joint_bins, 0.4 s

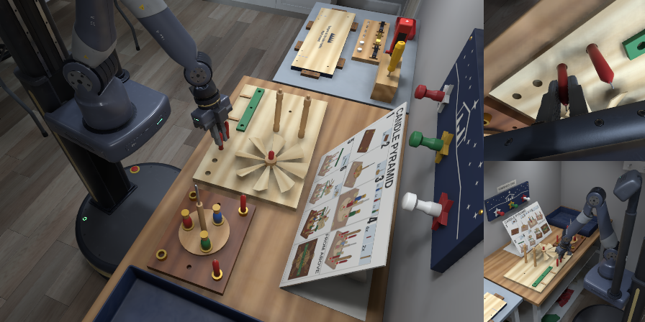R joints -19 28 118 -19 21 44, 410 93 60, 26 -4 -96, 14 99 0, 13. Torso joints 479. Base. Camera 811 -456 774, -33 55 -77, 86 51 0

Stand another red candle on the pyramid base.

139 106 127 148 148 95 16 128 128 128 128
